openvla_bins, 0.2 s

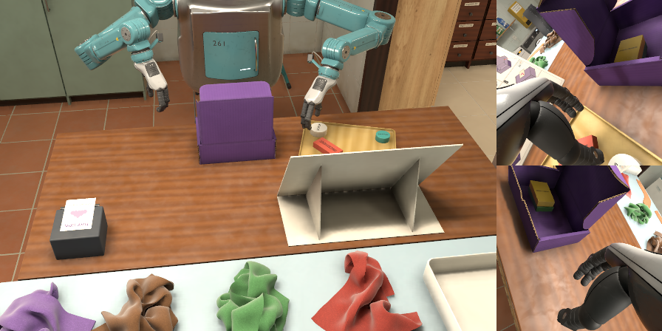R -287 -204 1637, -15 62 77, 58 69 -44, 50, tips 15 14 124, 22 79 125, 4 79 125. L 200 -147 1651, 0 77 63, 52 -54 66, 64, tips 15 -7 125, 21 -86 126, 4 -86 126. Base. Camera 1866, 0 -77 -63

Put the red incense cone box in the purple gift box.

128 128 128 128 128 128 134 128 128 128 128 128 128 128 128 128 144 141 119 127 151 146 171 128 128 128 128 128 128 128 128 128 128 128 128
